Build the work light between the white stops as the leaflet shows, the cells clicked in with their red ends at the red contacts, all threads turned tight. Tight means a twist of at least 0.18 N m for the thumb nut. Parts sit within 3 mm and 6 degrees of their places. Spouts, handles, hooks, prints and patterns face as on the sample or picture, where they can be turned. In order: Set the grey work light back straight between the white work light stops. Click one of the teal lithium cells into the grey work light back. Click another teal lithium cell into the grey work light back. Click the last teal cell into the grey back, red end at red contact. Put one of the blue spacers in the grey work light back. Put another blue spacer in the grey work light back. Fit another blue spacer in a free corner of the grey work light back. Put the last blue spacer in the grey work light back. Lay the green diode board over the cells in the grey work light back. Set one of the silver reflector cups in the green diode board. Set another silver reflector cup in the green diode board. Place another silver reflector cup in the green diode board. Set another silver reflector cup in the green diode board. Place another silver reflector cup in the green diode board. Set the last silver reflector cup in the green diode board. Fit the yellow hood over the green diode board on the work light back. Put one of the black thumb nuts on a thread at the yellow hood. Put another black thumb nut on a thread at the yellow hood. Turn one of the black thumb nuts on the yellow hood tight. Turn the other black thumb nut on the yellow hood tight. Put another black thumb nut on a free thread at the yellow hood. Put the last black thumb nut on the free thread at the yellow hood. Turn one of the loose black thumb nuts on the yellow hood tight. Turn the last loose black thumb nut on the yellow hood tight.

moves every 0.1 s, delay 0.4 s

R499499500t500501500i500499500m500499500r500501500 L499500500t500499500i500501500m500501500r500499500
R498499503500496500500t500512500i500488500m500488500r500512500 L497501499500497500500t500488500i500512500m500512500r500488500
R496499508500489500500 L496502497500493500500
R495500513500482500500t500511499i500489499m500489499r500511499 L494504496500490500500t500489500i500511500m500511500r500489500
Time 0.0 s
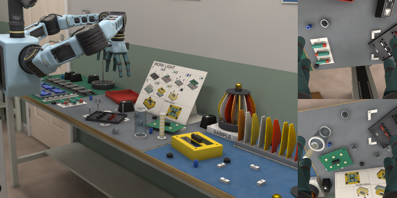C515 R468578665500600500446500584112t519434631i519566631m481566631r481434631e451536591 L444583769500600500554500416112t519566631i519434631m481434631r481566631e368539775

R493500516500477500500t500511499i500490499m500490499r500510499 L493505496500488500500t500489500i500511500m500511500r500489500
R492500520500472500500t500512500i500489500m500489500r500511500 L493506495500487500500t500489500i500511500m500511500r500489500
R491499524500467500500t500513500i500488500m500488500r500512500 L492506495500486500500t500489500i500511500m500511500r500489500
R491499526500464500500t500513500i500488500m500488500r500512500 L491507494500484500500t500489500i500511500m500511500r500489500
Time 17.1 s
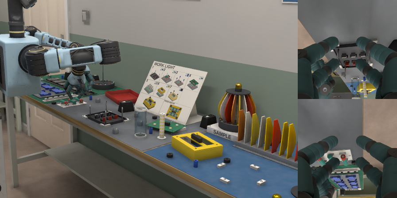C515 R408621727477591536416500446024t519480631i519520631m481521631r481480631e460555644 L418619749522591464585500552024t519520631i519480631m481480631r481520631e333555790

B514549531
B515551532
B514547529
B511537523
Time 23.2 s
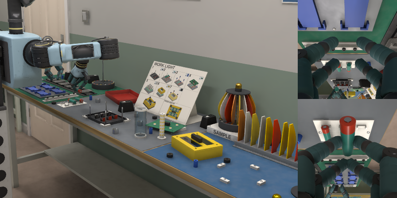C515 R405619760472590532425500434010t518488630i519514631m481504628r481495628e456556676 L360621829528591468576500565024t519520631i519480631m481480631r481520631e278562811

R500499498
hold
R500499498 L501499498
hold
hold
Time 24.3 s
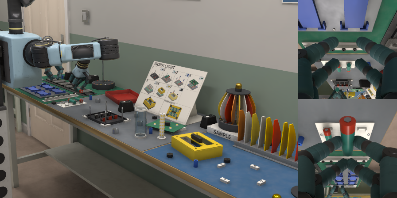C515 R406619759472591532425500434010t518488630i519514631m481504628r481495628e457556675 L360621829527591468576500565024t519520631i519480631m481480631r481520631e278562811

B501453499
Rt500530483i500458466 B501445499
B501439499
B501437500
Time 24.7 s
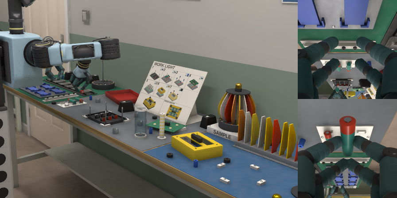C515 R408619756473591532425500434010t518488630i519514631m481504628r481495628e460556671 L363621826528590467576500565024t519520631i519480631m481480631r481520631e281561807

B501439500
B501442499
B501448499
B501457499
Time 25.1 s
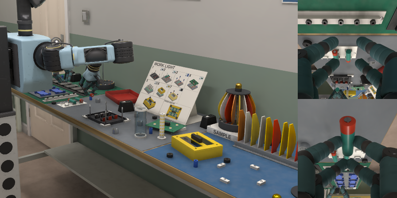C515 R425619738472591532425500434010t518488630i519514631m481504628r481495628e476556653 L380621807527591468576500565024t519520631i519480631m481480631r481520631e297561790

B500468500
B500481500
R497499501 B500493500
hold
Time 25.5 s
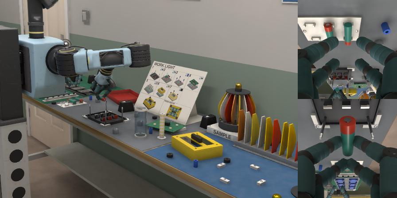C515 R442619718472591532424500434010t518488630i519514631m481504628r481495628e493556634 L397621788527591468576500565024t519520631i519480631m481480631r481520631e314562771

hold
hold
hold
hold
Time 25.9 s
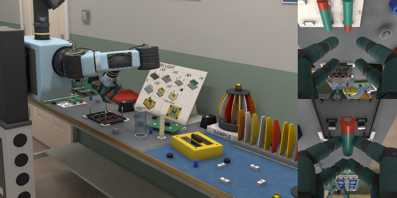C515 R449619711472590532424500435010t518488630i519514631m481504628r481495628e499556627 L404620780527591468576500564024t519520631i519480631m481480631r481520631e321562763

Rt500529483i500457465
hold
hold
hold
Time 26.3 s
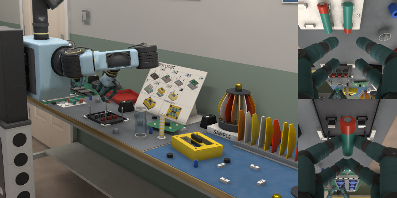C515 R448619712473591532424500435010t518488630i519514631m481504628r481495628e499556627 L403621781527591468576500564024t519520631i519480631m481480631r481520631e320562764

hold
R499513500
R498526501
R497536502
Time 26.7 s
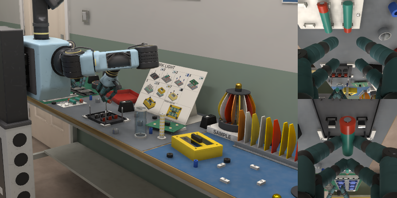C515 R448619712473591532424500435010t518488630i519514631m481504628r481495628e499556627 L403621781527591468576500564024t519520631i519480631m481480631r481520631e320562764

R497536502
R497525501
hold
R499504499
hold
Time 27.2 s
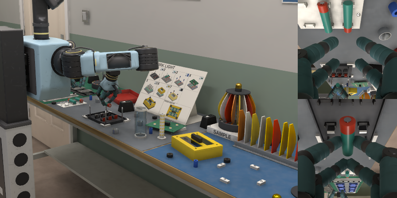C515 R448625712472591532424500434010t518488630i519514631m481504628r481495628e499559629 L403621781527591468576500564024t519520631i519480631m481480631r481520631e320562763

hold
hold
hold
hold
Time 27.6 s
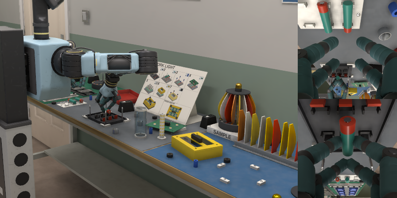C515 R447632713473591532424500435010t518488630i519514631m481504628r481495628e498562630 L403621781527591468576500564024t519520631i519480631m481480631r481520631e320562763

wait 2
R500502500 L498504501
R500504501t500529484i499457464 L497508502
R500509501 L497510503
R500512500 L497508502
R500514499 L498506501
R500513498 L498504501
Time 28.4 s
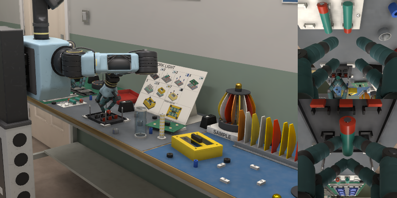C515 R447632713473591532424500435010t518488630i519514631m481504628r481495628e498562631 L403622782527591468576500564024t519520631i519480631m481480631r481520631e320562764

R500512499 L499504500
R500511499 L499504500
R500513499 L499503500
R500515499 L499503501
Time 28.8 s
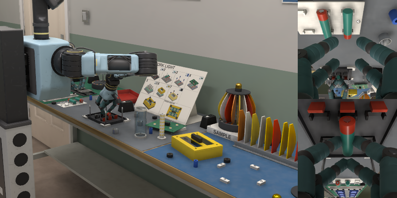C515 R447636713473591532424500435010t518487631i519513631m481504628r481495628e498564632 L402624783527591468576500564024t519520631i519480631m481480631r481520631e321562764

R500512499 L499503501
R500511499500500501500t501531481i500459469 L499504500
R500506499 L502507498
R500502499 L505512495
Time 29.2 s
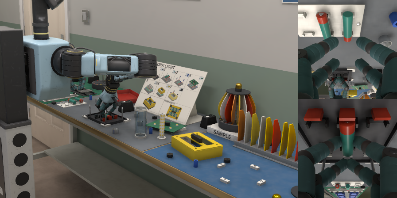C515 R447639713473591532424500435010t518487631i519514631m481504628r481495628e498566632 L402626783527591468576500564024t519520631i519480631m481480631r481520631e321562764

R499500498 L509521490
R499499498 L511528485
R499499498 L510527485
L508521487
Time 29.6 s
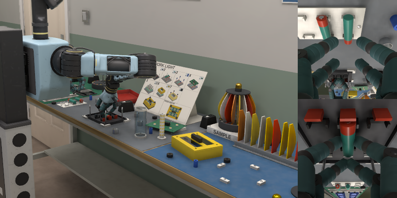C515 R447639714473591532424500435010t518488630i519514630m481504628r481495628e498566632 L401628783527591468576500564024t519520631i519480631m481480631r481520631e321562764

L504513492
hold
hold
hold
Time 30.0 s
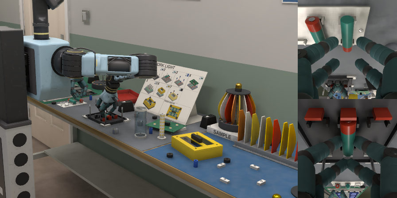C515 R447639714472591532424500434010t519488630i519514630m481504628r481495628e498566632 L405636779527591468577500564024t519520631i519480631m481480631r481520631e324563765

hold
Rt500516493i500476488m500482489r500518489 L501500498t500495500i500504500m500504500r500496500
Rt500501500i500501500m500501500r500501500
Rt500498500i500502500m500502500r500498500 L501500498t500494500i500504500m500504500r500496500
Rt500496500i500504500m500504500r500496500 Lt500494500i500504500m500504500r500495500
Rt500494500i500506500m500509501r500491501 Lt500499499i500499500m500504500
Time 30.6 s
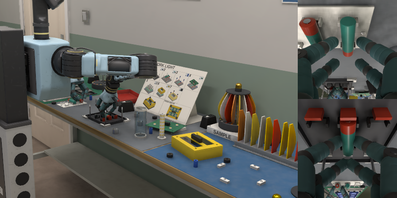C515 R447639714472590532425500434010t519488630i519514630m481504628r481495628e498566632 L406639778527591468576500564024t519520631i519480631m481480631r481520631e325564766

R500500499t500493500i500506500m500511502r500490502 Lt500500499m500504500r500496500
Rt500496500i500502500m500510502r500490502 Lm500504500r500496500
R500498499 Lt500487495i500518493m500515493r500485493
R500492499m500504501r500495501e500494501 Lt500476488i500534481m500529481r500470481
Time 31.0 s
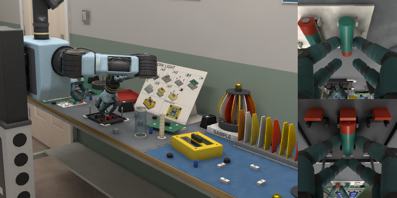C515 R447639713472590532424500434016t519485631i519517631m481508628r481492628e498566632 L406639778527591468576500564015t519514632i519483631m481484631r481515631e325564766

R501483497500499500500e501488498 L500498498t500469481i500543469m500536470r500463470
R506472489500497499500 L499492498m500532474r500467473
R513463479499493498500 L500484497
R521457465498488498500 L505472491t500472483
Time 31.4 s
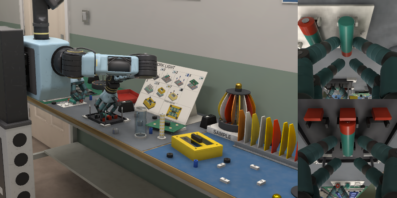C515 R447639713472590532424500435026t519479631i519521631m481518630r481482630e498566632 L406639778527591468576500564013t519513630i519484631m481491630r481509630e325564766

R529454454497484497500m500501500 L512462483
R534452447496482497500 L521455471
R536452443496481497500 L529452460
R537455441496480496500 L536455451
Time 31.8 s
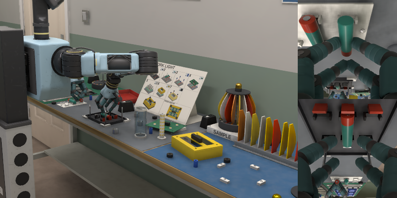C515 R449631711472591531426500433026t519479631i519521631m481520631r481479631e499561628 L406637778527591468576500564010t519511630i519485630m481495627r481505628e324563766

R538459439496479496500 L541462445e530486511
R539467436496478495500 L544474441e538483512
R542476433496477495500e483500446 L546484438e546483512
R543486430497477495500 L547492437
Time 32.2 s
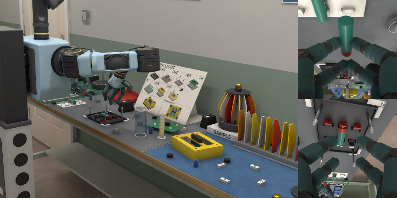C515 R460616696471593523439501420026t519479631i519521631m481521631r481479631e500556611 L412624770527591468576500565010t519511630i519485630m481495627r481505628e325562766

R544493429497476494500 L547496436
R544498428497476494500 L548499435
R545500428497476494500 L548500435499499499500
R546500427498476493500 L547504435
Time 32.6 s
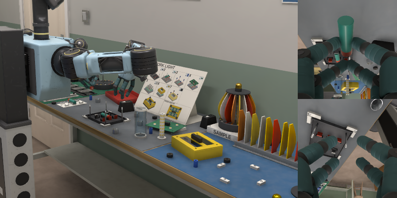C515 R473605676472595513460501409026t519479631i519521631m481521631r481479631e496554592 L427614753527591468576500564010t519511630i519485630m481495627r481505628e335557770

R546500427498476493500 L545511438e569495488
R546500427499476493500 L538528448e563503485
R545501427499476493500 L529544461
R545503427499476493500 L517549477
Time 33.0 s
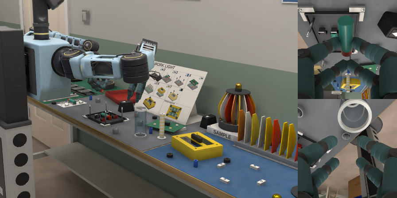C515 R489603653476597505485501401026t519479631i519521631m481521631r481479631e488558575 L443613732527591468576500565010t519511630i519485630m481495627r481505628e356553772

R545506428499477493500 L507543489
R545512428500477493500e477510485 L501529496
R545519429501477493500e480510487
R545526430501477493500e484508490
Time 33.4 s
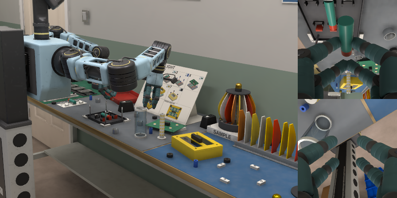C515 R505604630483598500511502401026t519479631i519521631m481521631r481479631e478562564 L457620715527591468576500565010t519511630i519485630m481495627r481505628e377553769

R544531431501478493500e488505493
R543533433501479494500e494504497
R541532436501479494500
R534528446501482495500
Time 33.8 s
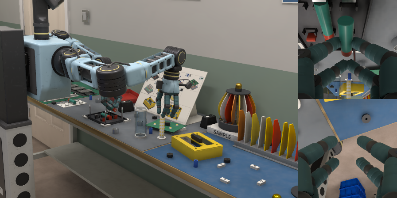C515 R521607607490599498537502407026t519479631i519521631m481521631r481479631e470565557 L459632712527591468576500565010t519511630i519485630m481495627r481505628e381558767

R526522457501486495500
R516513473
hold
hold
